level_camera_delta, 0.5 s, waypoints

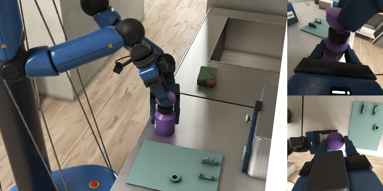R 56 660 921, 42 91 0, 0 0 -100, 57. L 61 754 924, -3 31 -95, -100 0 3, 63. Base. Camera 799, 0 58 81, 100 1 0

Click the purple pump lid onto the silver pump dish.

R501498500500500502490 L500502500500500500494 B500500500
